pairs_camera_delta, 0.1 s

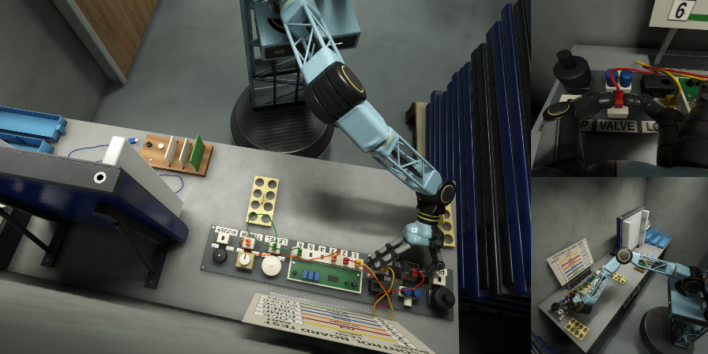R 470 309 1018, -15 97 18, -98 -17 10, 7, tips 0 -17 157, 30 125 156, 0 13 160, -30 127 155. Base. Camera 1140, -3 -37 -93

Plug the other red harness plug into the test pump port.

position x=+0 y=-1 z=-3 rotation rx=+0.0 ry=+0.1 rz=-0.1 grip=-7 thumb thumb_x=+0 thumb_y=+18 thumb_z=-10 index index_x=+0 index_y=+1 index_z=-1 middle middle_x=+0 middle_y=-29 middle_z=-20 ring ring_x=+0 ring_y=+0 ring_z=+0 | base forward=+0 left=+0 turn_left=+0.0
